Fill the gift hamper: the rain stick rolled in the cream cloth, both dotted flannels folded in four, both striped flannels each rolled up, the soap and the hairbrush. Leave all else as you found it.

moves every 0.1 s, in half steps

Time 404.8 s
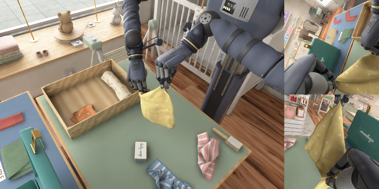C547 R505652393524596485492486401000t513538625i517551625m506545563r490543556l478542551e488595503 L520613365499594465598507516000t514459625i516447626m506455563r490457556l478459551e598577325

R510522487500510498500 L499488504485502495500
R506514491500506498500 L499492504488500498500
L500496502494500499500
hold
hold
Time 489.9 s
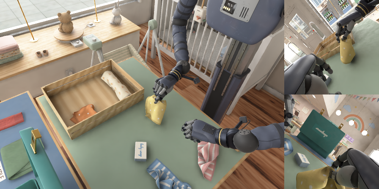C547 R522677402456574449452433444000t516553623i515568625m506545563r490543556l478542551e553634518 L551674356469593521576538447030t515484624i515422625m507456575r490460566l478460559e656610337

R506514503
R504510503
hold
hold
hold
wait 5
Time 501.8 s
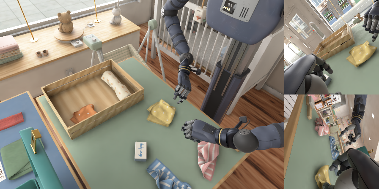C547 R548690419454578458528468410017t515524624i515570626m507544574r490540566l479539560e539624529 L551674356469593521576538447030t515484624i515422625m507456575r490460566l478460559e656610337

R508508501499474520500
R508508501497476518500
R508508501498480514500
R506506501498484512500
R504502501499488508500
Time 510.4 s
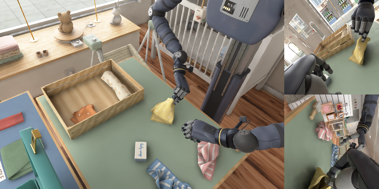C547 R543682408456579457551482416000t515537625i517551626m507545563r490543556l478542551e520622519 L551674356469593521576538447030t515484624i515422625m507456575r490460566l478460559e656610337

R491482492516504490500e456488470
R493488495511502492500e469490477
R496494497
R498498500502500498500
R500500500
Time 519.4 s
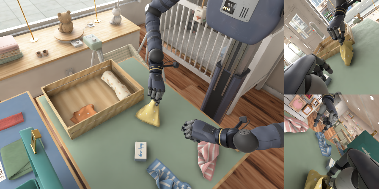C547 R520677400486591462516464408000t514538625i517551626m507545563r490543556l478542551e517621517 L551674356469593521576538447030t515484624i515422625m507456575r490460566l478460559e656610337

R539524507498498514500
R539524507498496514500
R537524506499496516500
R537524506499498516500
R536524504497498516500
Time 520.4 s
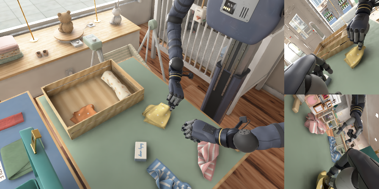C547 R539689403463582457532468411000t514538625i517551626m507545563r490543556l478542551e548632521 L551674356469593521576538447030t515484624i515422625m507456575r490460566l478460559e656610337

R534520506497498516500
R534520506497498518500
R532520505497496518500
R529520507499496516500
R526516504500498514500
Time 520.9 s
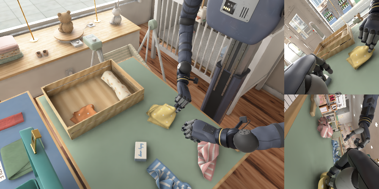C547 R547694405452575454539471412000t514538625i517551626m507545563r490543556l478542551e566633520 L551674356469593521576538447030t515484624i515422625m507456575r490460566l478460559e656610337

R524514504498498514500
R522514504498498512500
R518512503498498510500
R512508502
R506502501499500504500
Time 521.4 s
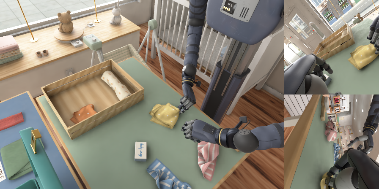C547 R552697405446569452543474413000t514538625i517551626m507545563r490543556l478542551e578632518 L551674356469593521576538447030t515484624i515422625m507456575r490460566l478460559e656610337

R500500500
hold
hold
hold
R500500500500502498500 L500498500504498499500t500495500i500504500
R500498500501502496500 L498496500511494498500
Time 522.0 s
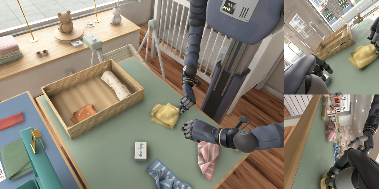C547 R552697405445569452543474413000t514538625i517551626m507545563r490543556l478542551e579632518 L551674356469593521576538447030t515484624i515422625m507456575r490460566l478460559e656610337

R498496500501504496500 L496494499516490499500t500495500i500504500
R496494499501506496500 L494492499521488497500t500499500i500500501
R494490497501508494500 L494490499525488496500t500495499i500505499m500500499r500499499l501500500
R492484497499508492500 L492488499527486496500t500499500i500503500m499500500r500499500
R490480496500510490500 L492488501529484497500t500495499i501506499m500500499
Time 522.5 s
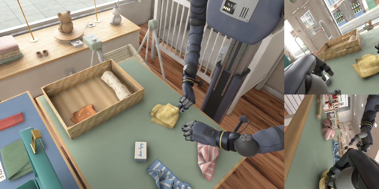C547 R551695405446572456536472411000t514538625i517551626m507545563r490543556l478542551e580632518 L550672357468587536582545465019t515477624i515429625m506457574r490460566l479460559e656613338

R488476496502510490500 L491490503529484497500t500501501i500500501m500500501l500501501
R487474496502510490500 L492490501529484497500t500495499i500505499m500500499r500500499l500501500
R485470495500512490500 L492490501527486496500t499502500i499498500m500500501r500501500
R483468495500512488500 L491492503527486496500t500502500
R483466495502514488500 L491492503529484497500m500500501r500500501
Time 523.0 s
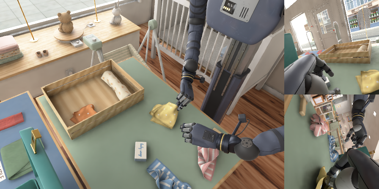C547 R548688404450577462524470408000t514538625i517551626m507545563r490543556l478542551e578632519 L547669358464577553587548489018t515476624i515430625m506457574r490460566l479461559e656616342

R481464493502514488500 L491492503529484495500
R481464493500514488500 L491492503529484495500
R479462492500514488500 L491492503529484497500
R477460494500514488500 L489494504527484496500e500508510
R477458492500514486500 L489494504527486496500
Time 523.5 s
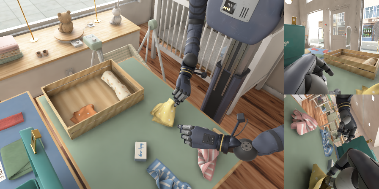C547 R542679402454583469508469405000t514538625i517551626m507545563r490543556l478542551e577632517 L545666359458562566588544514020t515477624i515429625m506457575r490460566l479461559e657619345

R475456492500516486500 L489494504529486497500
R471448489502516486500e489512480 L491494505529484497500e505524529
R467442489503518484500e467516478 L491494507527484496500e506528537
R463436488501518484500e447520475 L489494508527484496500e504526537
R462432488501520482500e449520467 L487494508529484497500e501520531
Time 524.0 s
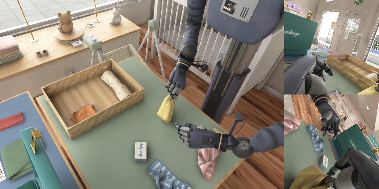C547 R536667400461589476491470405000t514538625i517551626m507545563r490543556l478542551e571636512 L542664360451547573586536535020t515477624i515429625m506457575r490460566l479461559e657624352

R458426487501520482500e442522456 L487496508529486497500e501520531
R456420485501520480500e443520442 L489496506529486497500e501520533
R452418484501522480500e426518431 L489496508529484497500e503518533
R450414484501522480500e409512422 L488494510527484496500e503518533
R446410483504522478500e399504412 L486494510527486496500e500518535
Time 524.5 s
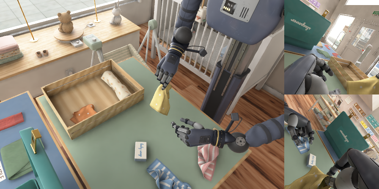C547 R525646396474595482468474409000t514538625i517551626m507545563r490543556l478542551e553641497 L539662362441528576581521555020t515477624i515429625m506457575r490460566l479461559e657629360

R446408483504524478500e390490407 L486496512527486494500e499516532
R450412484501522480500e393478409 L486498510527486496500e500512526
R454420484501520482500e402468421 L489498508523486498500e501510520
R463434488503516484500e428470433 L493496507519490497500e501508518
R473452493502512488500e449474453 L495496507512494498500
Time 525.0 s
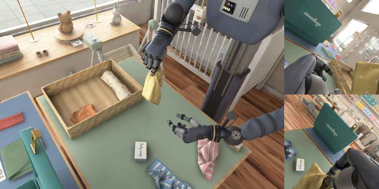C547 R512624392488599487447483417000t514538625i517551626m507545563r490543556l478542551e528635475 L535660365433513573574505567020t515478624i515429625m506457575r490460566l479461559e657632367

R488476496e473484477 L497498504506496499500
R496492499
hold
hold
hold
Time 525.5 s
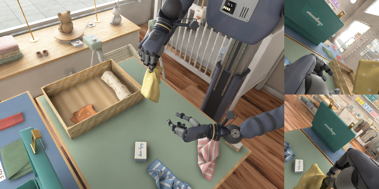C547 R510619392492599489444486419000t514538625i517551626m507545563r490543556l478542551e524633472 L534660365431510572572501569020t515478624i515429625m506457575r490460566l479461559e657633368

hold
hold
hold
hold
hold
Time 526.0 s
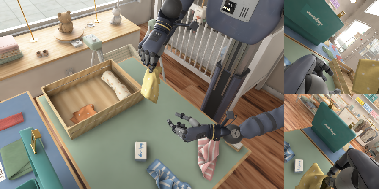C547 R510619392492599489444486418000t514538625i517551626m507545563r490543556l478542551e524633472 L534660365431510572572501569020t515478624i515429625m506457575r490460566l479461559e657633368

hold
hold
hold
hold
hold
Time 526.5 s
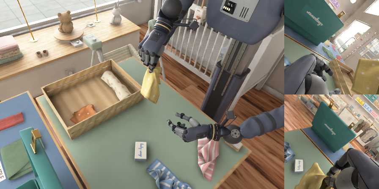C547 R510619392492599489444486418000t514538625i517551626m507545563r490543556l478542551e524633472 L534660365431510572572501569020t515478624i515429625m506457575r490460566l479461559e657633368

hold
hold
hold
hold
hold
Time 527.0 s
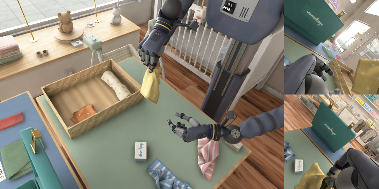C547 R510619391492599489444486418000t514538625i517551626m507545563r490543556l478542551e524633472 L534660365431510572572501569020t515478624i515429625m506457575r490460566l479461559e657633368

hold
hold
hold
hold
hold
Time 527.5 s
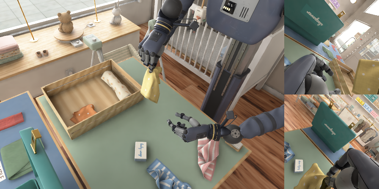C547 R510619391492599489444486418000t514538625i517551626m507545563r490543556l478542551e524633472 L534660365431510572572501569020t515478624i515429625m506457575r490460566l479461559e657633368

hold
hold
hold
hold
hold
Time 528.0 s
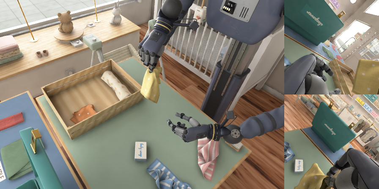C547 R510619391492599489444486418000t514538625i517551626m507545563r490543556l478542551e524633472 L534660365431510572572501569020t515478624i515429625m506457575r490460566l479461559e657633368

hold
hold
hold
hold
hold
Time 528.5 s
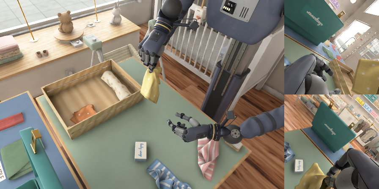C547 R510619391492599489444486418000t514538625i517551626m507545563r490543556l478542551e524633472 L534660365431510572572501569020t515478624i515429625m506457575r490460566l479461559e657633368

hold
Lt500499500
R500500500500496500500 L497500504500502500500t500497500i500501500m500500499
R498500500500492500500 L495500505502504502500t500492499i501507499m500500498r500500498l500499499
R498500502500486500500 L492498509502506502500t500498500i500502500m500500499r500500499l500499500
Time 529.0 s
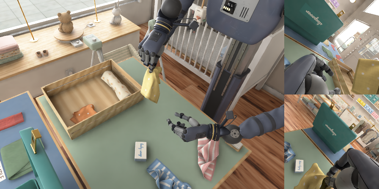C547 R510619391492599488446486417000t514538625i517551626m507545563r490543556l478542551e524633472 L534660366432510573573501568016t515474624i515431625m506457574r490460566l479461559e656633368

R500500502500480500500 L492498511502508502500t500492499i501507499m500500499r500500498l500500499
R500500500500476500500 L491498515504510503500t500503501i500498501m500500501r500500501l500500501
R500500500500472500500 L489498516504510503500
R500498500500472498500 L487498516504510503500i499496501
R498500502500472498500 L489498516504512503500
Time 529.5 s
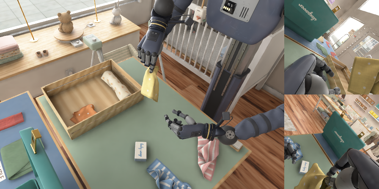C547 R510619392495599487466486407000t514538625i517551626m507545563r490543556l478542551e520631476 L531659370438506578579502562016t515475625i516431626m507457574r490460566l478461559e652634367

R498500500498472500500 L489500516504512501500t500501500
R498500500498472500500 L487498516504510503500
R500500500500474500500 L489498516504510503500
R500498502500474500500 L489498516504510503500
R500500502500472500500 L490498514504512503500
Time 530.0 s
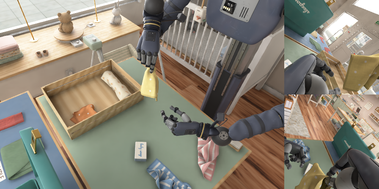C547 R509619392499599486490486401000t514538625i517551626m507545563r490543556l478542551e516629479 L529659374446502584584501554017t515475625i515431626m507457574r490460566l478461559e647634365

R500500500500472500500 L487498516504512503500
R498500500500472500500 L487498516504510503500
R498500500500472500500 L489498516504510503500
R500498500500472500500 L489498516504510503500
R500498500500474500500 L489498516504510503500
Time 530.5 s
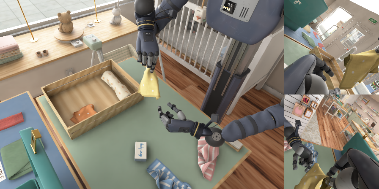C547 R509619392502599486516486402000t514538625i517551626m507545563r490543556l478542551e511626480 L526658379455498589589502545017t515475625i515431626m507457574r490460566l478461559e641635365

R500500500500476500500 L490498514504510503500
R500502500500478500500 L490498513502510502500
R500500500500482498500 L492500511502508500500
R500500500500488498500 L495498507
R500498500500494500500 L497500504500502500500
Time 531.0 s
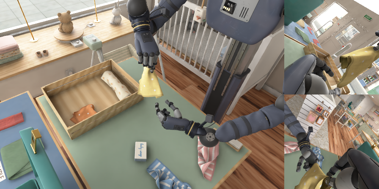C547 R509619391505599487533486407000t513538625i517551626m507545563r490543556l478542551e509624479 L524658382462495592592502538017t515475625i515431626m507457574r490460566l478461559e636635364

hold
R502500500
hold
hold
hold
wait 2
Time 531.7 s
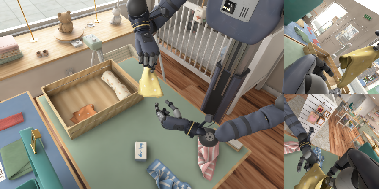C547 R510619392505599487534486407000t513538625i517551626m507545563r490543556l478542551e509624479 L523658382462495592593502538017t515475625i515431626m507457574r490460566l478461559e636635364

hold
hold
hold
L501504504t500497500i500503500
L501510508t500491498i501508498m500500499r500500499l501500499
L500516514t500497499i500503499m499500500r499500500l501500500
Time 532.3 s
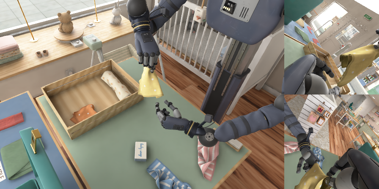C547 R510619391505599487534486407000t513538625i517551626m507545563r490543556l478542551e509624479 L523659383462495592593502538009t515470624i516436625m507457574r490460566l479461559e635635365

L497518518t501492498i501508498m500500499r500500499l500500499e492504509
L496516524t500502501i499499501m500500501r500500501l500500501e492504509
L496512526t500498500i500502500m500499500r500500499l500501500
L495510528t499503501i499497501m500500501r500500501l500500501
L494506525
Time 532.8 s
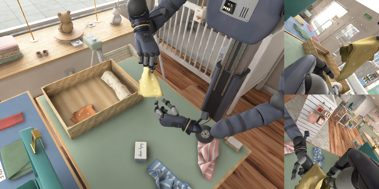C547 R510619391505599487534486407000t513538625i517551626m507545563r490543556l478542551e509624479 L522663390462495592593502538008t515469624i515436625m506457574r490460566l478461560e634636368

L492498525
L490492523
L494486513
L499482506t500501500
L502480500
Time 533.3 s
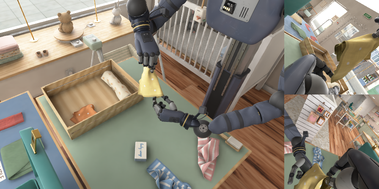C547 R509619392505599487534486407000t513538625i517551626m507545563r490543556l478542551e509624479 L521660394462495592593502538010t515471624i515435625m506457574r490460567l478461560e634637370

L502482500
L500490500
hold
hold
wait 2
Lt500496500i500504500
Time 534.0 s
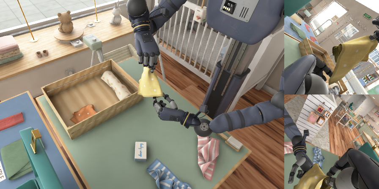C547 R510619392505599487534486407000t513538625i517551626m507545563r490543556l478542551e509624479 L521658394462495592593502538010t515471624i515435625m506457574r490460567l478461560e635637369

hold
Lt500496500i500505500
Lt500496500i500505500
Li500505500
Lt500497500i501505500
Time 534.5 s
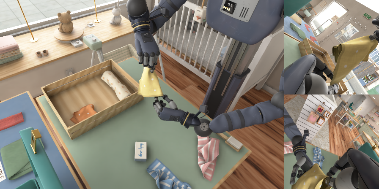C547 R510619392505599487534486407000t513538625i517551626m507545563r490543556l478542551e509624479 L521658393462495592593502538000t515465624i516443626m506457574r490460567l478461560e635637369

Lt500496500i501505500
Li501505500
Lt500496500i501505499
Lt500496500i501505499
Lt500495500i500505499
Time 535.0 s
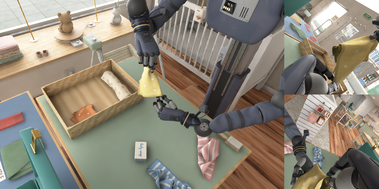C547 R510619392505599487534486407000t513538625i517551626m507545563r490543556l478542551e509624479 L521658394462495592593502538000t515462625i517447626m506457574r490460567l478461560e635637369

Lt500494500
Lt500493499i501505498
Lt501492497i501506498r500500499l501500499
Lt502484494i503514494m500500497r500500497l501500498
Lt502476490i504522490l501500497
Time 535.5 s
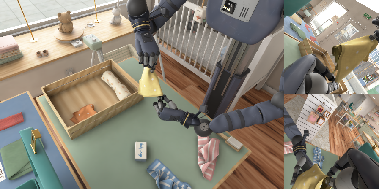C547 R510619392505599487534486407000t513538625i517551626m507545563r490543556l478542551e509624479 L521658394462495592593502538000t515462625i518450625m506457574r490460565l479461559e635637369

Lt502474490i503522490m500500497r500500497
Lm500500497r500500497l501500497
Lm500500497r500500497
Lm500500497r500500497l500500498
Lm500500497r500500497l500500498
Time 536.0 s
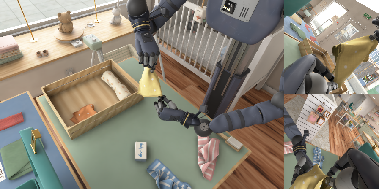C547 R510619392505599487534486407000t513538625i517551626m507545563r490543556l478542551e509624479 L521658394462495592593502538000t513460625i518452625m506457568r490460560l479461555e635637369

Lm500500497l500500498
Lm500500497r500499497l500499498
Lm500500497l500499498
Lm500499498
Lr499499499l500499499
Lm500499499
Lm500499499r500499499l500499499
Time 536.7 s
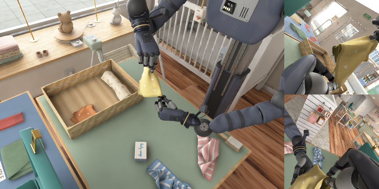C547 R510619392505599487534486407000t513538625i517551626m507545563r490543556l478542551e509624479 L521658393462495592593502538000t513460625i518452625m506455563r490459557l478459551e635637369

Lr500498499
L502498498498500500500
R500500500500504500500 L503494494494500499500
R500500502502508502500 L506492487486500498500
R498500502502512502500 L509488481481500495500
R498500502502514502500e508508499 L512484478475500494500
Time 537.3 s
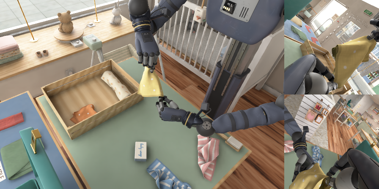C547 R509619392504599488530487406000t513538625i517551626m507545563r490543556l478542551e509624480 L522657392462502593593504538000t513460625i518452625m506455563r490457556l478458551e638635364

R498500502502516500500 L512482476471502493500
R500502502502518500500 L512480474471502493500e518458428
R497502504502518500500 L510478475471502491500e512450425
R497502504502518500500 L510478477469500491500e508444424
R497502504502518500500 L508478479469502493500
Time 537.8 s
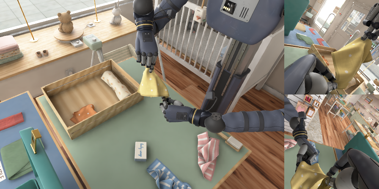C547 R508620392501599489513489402000t514538625i517551626m507545563r490543556l478542551e511626480 L525653385465532588593507535000t513460625i518451625m506455563r490457556l478458551e642623346

R497502504502518500500 L505478481469502493500
R495502503500518500500 L505476483469502491500
R495504503500516500500 L505478483471500491500
R497504504500514498500 L503480484475500494500e473416441
R497502504500514498500 L504482488479502494500e483444465
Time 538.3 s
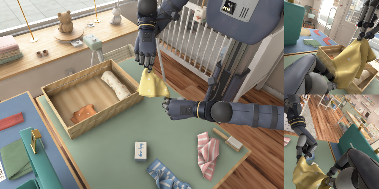C547 R507621393500599490500490401000t514538625i517551626m507545563r490543556l478542551e513627481 L526648380468554578594509533000t513459625i518451625m506455563r490457556l478458551e637602327

R497502504500514498500 L504480490477502494500e500478488
R497504506500516498500 L502476488473502491500e508500499
R497504506501518496500 L499474484469500491500e506504503
R495504505499518494500 L499474484469500493500e498498498
R493506505499518494500 L496472485469500493500
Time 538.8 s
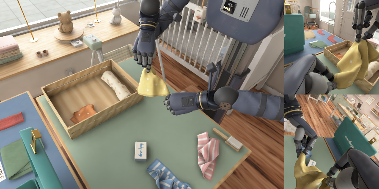C547 R507622394502599489483490402000t514538625i517551626m507545563r490543556l478542551e516629482 L527642375473575560595511529000t512459625i518451625m506455563r490457556l478458551e638599325

R495508505499516494500 L496472485469502493500
R495506505499516494500 L494470487469502493500
R495506505497518493500 L494470487469502491500
R495506505497518493500 L496472489471500491500
R495506505497516493500 L495474491473500493500
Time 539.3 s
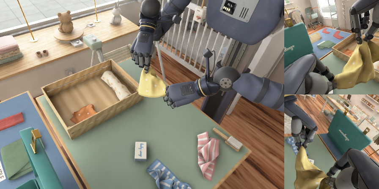C547 R505623396506599487467490406000t514538625i517551626m507545563r490543556l478542551e519632483 L526635371480591537596511525000t512459625i518451625m506455563r490457556l478458551e632596323

R495504505499512494500 L495478493479500494500
R497504504499508496500 L494484497485502495500
R498502502 L496492497
R500500500500502500500 L498496498496500499500
hold
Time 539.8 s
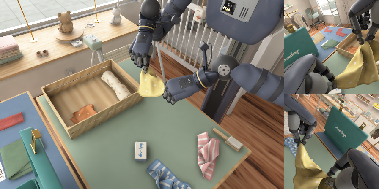C547 R504624396508599485460490409000t514538625i517551626m507545563r490543556l478542551e521632484 L525632369483595526597511523000t512459625i518451625m506455563r490457556l478458551e628593322

R502500500
hold
R498500502498502498500t503522492i504480491m500500501r500500501 L500498502498500500500
R495500505495504495500t502509496i501494497m500499504r500499502l500499501 L498492500492500497500
R490502511491506490500t501492499i499512500m500500506r500498506l501498505 L496484497485500495500
